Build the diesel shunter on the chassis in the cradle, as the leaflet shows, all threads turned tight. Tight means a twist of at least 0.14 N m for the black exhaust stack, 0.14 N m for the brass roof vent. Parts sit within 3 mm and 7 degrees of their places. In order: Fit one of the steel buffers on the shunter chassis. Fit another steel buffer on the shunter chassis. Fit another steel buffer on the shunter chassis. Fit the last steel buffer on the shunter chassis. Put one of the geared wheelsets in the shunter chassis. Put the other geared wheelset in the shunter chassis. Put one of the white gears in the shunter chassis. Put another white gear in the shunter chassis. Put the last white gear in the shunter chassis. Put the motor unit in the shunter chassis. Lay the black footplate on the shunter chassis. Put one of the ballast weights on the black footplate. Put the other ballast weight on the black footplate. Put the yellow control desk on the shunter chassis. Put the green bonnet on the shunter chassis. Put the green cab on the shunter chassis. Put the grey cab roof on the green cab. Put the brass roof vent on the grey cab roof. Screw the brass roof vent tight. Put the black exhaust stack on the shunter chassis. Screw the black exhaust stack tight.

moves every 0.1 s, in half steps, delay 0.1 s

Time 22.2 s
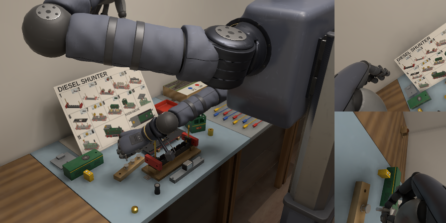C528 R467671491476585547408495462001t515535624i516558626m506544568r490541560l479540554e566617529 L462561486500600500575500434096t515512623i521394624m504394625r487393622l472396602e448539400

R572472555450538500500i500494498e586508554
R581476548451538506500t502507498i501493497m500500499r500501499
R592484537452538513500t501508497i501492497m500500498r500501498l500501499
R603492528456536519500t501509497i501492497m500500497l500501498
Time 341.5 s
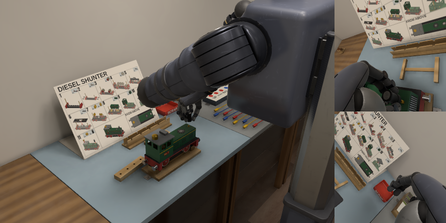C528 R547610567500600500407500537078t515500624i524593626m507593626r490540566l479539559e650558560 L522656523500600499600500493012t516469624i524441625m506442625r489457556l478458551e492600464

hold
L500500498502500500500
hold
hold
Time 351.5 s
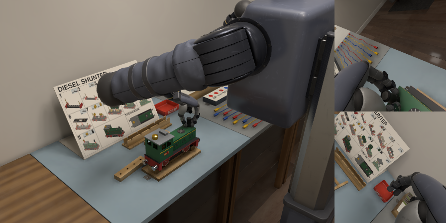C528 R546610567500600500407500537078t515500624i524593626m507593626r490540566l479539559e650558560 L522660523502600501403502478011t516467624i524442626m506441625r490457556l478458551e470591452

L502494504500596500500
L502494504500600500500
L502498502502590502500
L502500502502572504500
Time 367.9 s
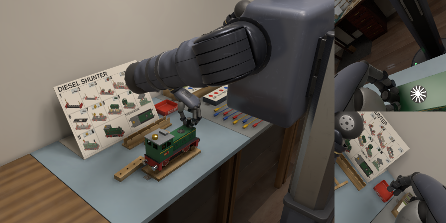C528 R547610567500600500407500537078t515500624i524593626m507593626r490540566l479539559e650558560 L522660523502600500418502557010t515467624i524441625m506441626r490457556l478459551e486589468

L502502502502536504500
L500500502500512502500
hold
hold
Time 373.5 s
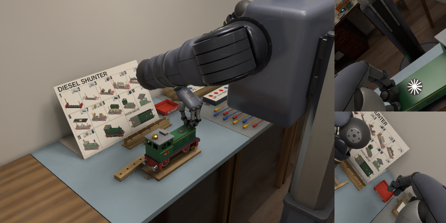C528 R546610567500600500407500537078t515500624i524593626m507593626r490540566l479539559e650558560 L522661523501600500428500569012t515467624i524441625m507439625r490457556l478459551e490588471

L502500502500496502500t499493498i499504499m499505498
L502500502500486502500t500498499i500501499m500502499
L502494502498466500500t500501500i500499500m500499500
L502490502498446498500t500502500i500498500m500498500
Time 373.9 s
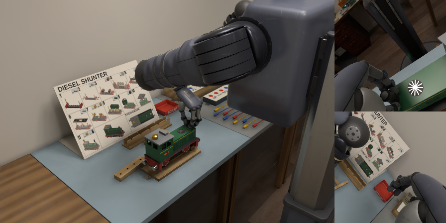C528 R547610567500600500407500537078t515500624i524593626m507593626r490540566l479539559e650558560 L522660523500600499420500559014t515468624i524440625m507438626r490457556l478459551e487589469

L502492500500426498500t500503500i500497500m500497500
L500494498500412498500t500504500i500496500m500495500
L500496498500410498500t500504500i500495500m500495500r500501502l500501501
L502500496500412498500r500502506l501502505
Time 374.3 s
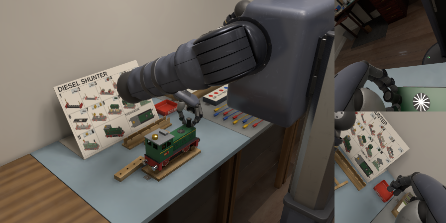C528 R546610567500600500407500537078t515500624i524593626m507593626r490540566l479539559e650558560 L522659523501600500400501502022t515472624i524435625m506434626r490457557l478459551e475594454

L502500498500418498500t500502501r500501504l500501504e455512432
L502500498500424498500r500501503l500501503
L502500500500430498500r500500502l500500502
L502500500500432498500
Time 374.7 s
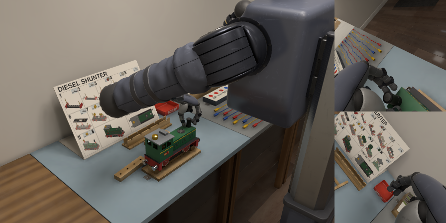C528 R547610567500600500407500537078t515500624i524593626m507593626r490540566l479539559e650558559 L522659523502600501416502446026t515474625i524433625m506432626r490459562l478461556e467596442

L500502500500434500500r500500502l501500502
L498502502500434502500r500500502
L496500504500434502500l500500502
L496500502500434500500r500500502l500500502
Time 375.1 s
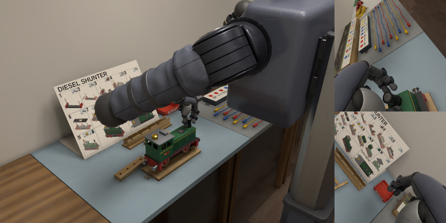C528 R547610567500600500407500537078t515500624i524593626m507593626r490540566l479539559e650558559 L522659523501600501452502412026t515474625i524433625m506432626r490459564l479461558e467601435

L496500500500432500500
L496498498500428500500r500501501
L500500496500418500500r500501501
L502502496498412500500t500495500i499504500m500505500
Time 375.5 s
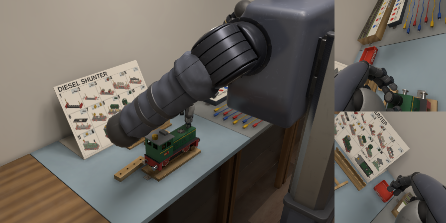C528 R546610567500600500407500537078t515500624i524593626m507593626r490540566l479539559e650558560 L521659523501600502506502400026t515474625i524433625m506432626r490460566l479461560e477614430

L504504498498420502500t500494500e572546518
L504506500496434502500t500494500i500504500m500506500
L502508500496452502500t500495500i500504500m500506500
L502508500498470502500t500499500i500504500m500506500
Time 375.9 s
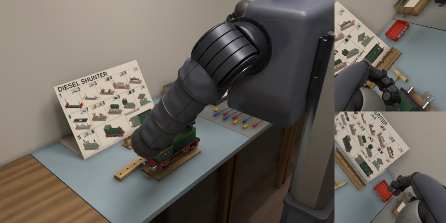C528 R547610567500600500407500537078t515500624i524593626m507593626r490540566l479539559e650558560 L522660523501600501554500416015t514468625i524438625m506438626r490460566l479461560e491622434

Li500505500m500503499
L500504500t501500499i500505500m500500499
L500504500498506500500t501494499i500501500m500503499
L502502498498514500500t502488497i499502499m500506498r500500498l500500498
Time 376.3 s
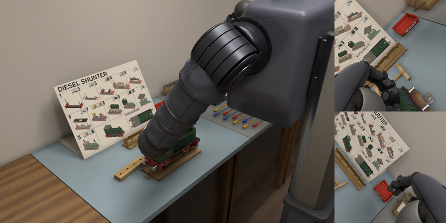C528 R547610567500600500407500537078t515500624i524593626m507593626r490540566l479539559e650558560 L522660523500600500557500418014t514469625i524441626m506440625r490460566l479461560e492622435

L500500498500530500500t502484496i499504498m499508498r500500497l501500497
L498498498502550500500i499506498m499508497e448474482
L498496500502574500500r500500497l501499497
L496496502502590498500t500487496r500500497
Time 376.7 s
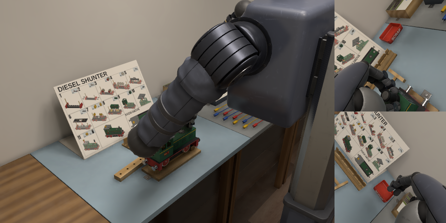C528 R547610567500600500407500537078t515500624i524593626m507593626r490540566l479539559e650558560 L522660523500600500523500403011t516466625i524440625m506441626r491460563l479461556e482617431

L496496504502588498500t499487496i498506498l500500498
L495496506502580500500t498487495r500500497l500500498e436432515
L495496506502574500500
L495496506502570500500t497487496r500499497l500499498
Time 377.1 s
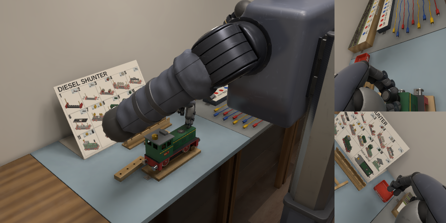C528 R547610567500600500407500537078t515500624i524593626m507593626r490540566l479539559e650558559 L522660523500600501462501408011t517467624i523440626m506442625r491460559l479460554e468603434

L499496506502568498500
L502496504500568498500
L504496502500568498500t496486496m500505498r499499499l500499498
L506496501502570498500
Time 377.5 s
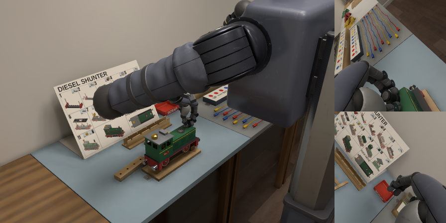C528 R546610567500600500407500537078t515500624i524593626m507593626r490540566l479539559e650558560 L522660523501600501421501438011t516467625i523440625m506442625r490459557l479459552e465593442

L504496502502574498500
L504496502500578498500t497486495r500499499
L504494502500584498500
L504494502500590500500
